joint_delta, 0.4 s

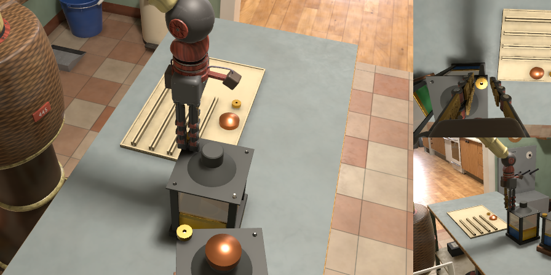R joints -1 24 29 83 0 44 166, 649 8 196, 1 0 -100, -25 97 0, 36. Torso joints 326. Base. Camera 977 -569 881, -31 62 -72, 88 47 2

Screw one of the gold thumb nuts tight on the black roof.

R501501501498503502005500 B500500500
